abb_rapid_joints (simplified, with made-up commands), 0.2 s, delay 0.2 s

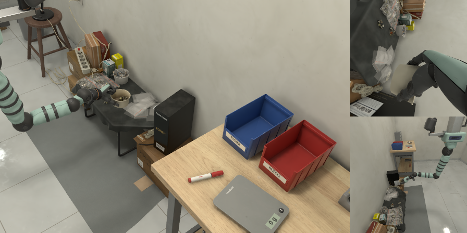R joints 3 3 97 -21 -38 -62, 574 33 241, 72 -37 -58, 46 89 1, 83, tips 15 0 126, 25 96 127, 5 100 126, -12 43 56, -28 40 51. Torso joints 9. Base. Camera -71 -1402 1649, 43 57 -70, 83 -55 6
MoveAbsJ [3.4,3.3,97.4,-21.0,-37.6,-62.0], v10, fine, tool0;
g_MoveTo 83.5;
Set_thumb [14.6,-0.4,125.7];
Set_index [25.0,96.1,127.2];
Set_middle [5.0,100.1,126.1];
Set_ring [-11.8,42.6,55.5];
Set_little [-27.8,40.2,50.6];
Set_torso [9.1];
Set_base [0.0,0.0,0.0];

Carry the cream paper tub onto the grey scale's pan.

MoveAbsJ [12.2,7.0,106.0,-28.8,-48.4,-54.4], v300, fine, tool0;
g_MoveTo 68.9;
Set_thumb [14.6,21.6,125.7];
Set_index [25.0,88.3,128.5];
Set_middle [5.0,86.5,125.8];
Set_ring [-11.6,42.2,55.9];
Set_little [-27.4,39.8,50.8];
Set_base [-0.1,0.2,0.0];
